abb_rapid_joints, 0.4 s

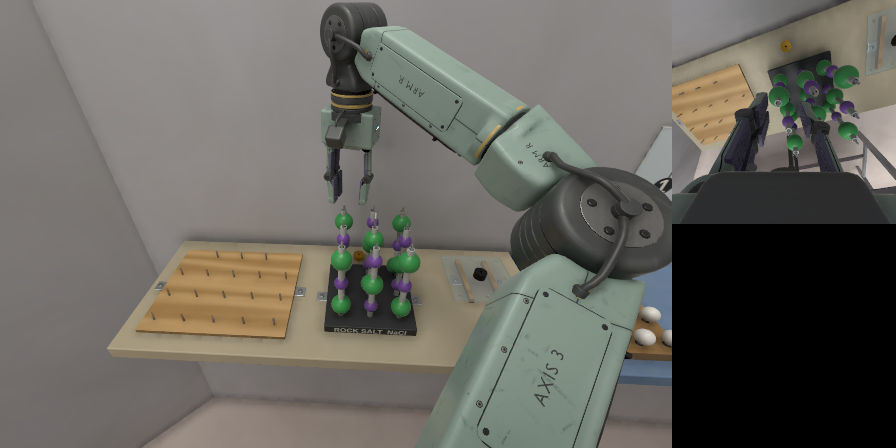R joints 42 114 -71 82 -68 110 -117, 736 31 222, 0 0 -100, -26 -97 0, 40. Torso joints 605. Camera 244 9 501, 81 8 -58, 9 -100 0
MoveAbsJ [42.4,113.9,-71.0,82.2,-67.6,110.3,-117.1], vmax, fine, tool0;
g_MoveTo 40.1;
Set_torso [605.0];

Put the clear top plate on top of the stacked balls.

MoveAbsJ [48.5,114.1,-68.9,77.7,-69.2,113.9,-126.7], vmax, fine, tool0;
